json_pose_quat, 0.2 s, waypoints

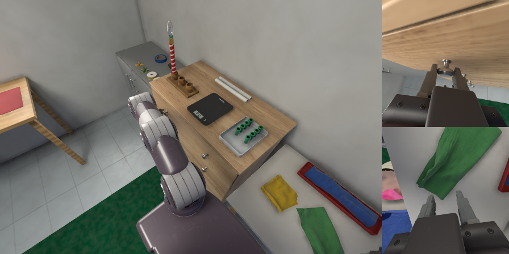R 413 -317 140, 5 -2 -100, 98 17 5, 45. L 289 735 53, 70 36 -62, 0 -86 -51, 34. Base. Head 52 52. Camera -7 61 827, 38 48 -79, 79 -62 0
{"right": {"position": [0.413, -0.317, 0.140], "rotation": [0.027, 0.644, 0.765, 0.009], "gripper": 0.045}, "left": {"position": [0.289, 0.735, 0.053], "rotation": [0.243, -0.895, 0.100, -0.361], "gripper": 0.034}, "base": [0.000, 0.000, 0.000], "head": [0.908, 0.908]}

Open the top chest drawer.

{"right": {"position": [0.411, -0.317, 0.141], "rotation": [0.027, 0.644, 0.765, 0.010]}, "left": {"position": [0.257, 0.735, 0.053], "rotation": [0.242, -0.897, 0.097, -0.356], "gripper": 0.000}, "base": [0.000, 0.000, 0.001], "head": [0.906, 0.908]}
